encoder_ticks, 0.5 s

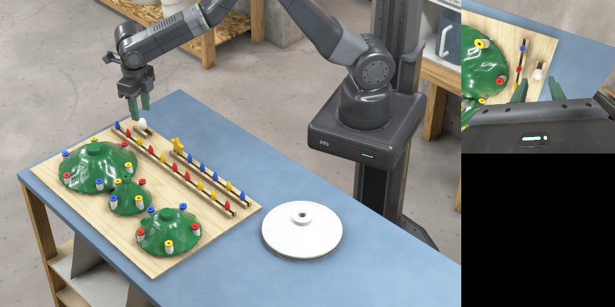R joints 49 51 60 0 69 -141, 416 -513 85, 0 1 -100, -100 -3 0, 42. Torso joints 479. Base. Camera 1756 582 1298, -67 -41 -63, -49 87 -4
2608,2629,2736,2049,2829,446,42,479,0,0,2048

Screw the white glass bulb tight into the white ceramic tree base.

2609,2659,2750,2050,2785,445,42,479,0,0,2048
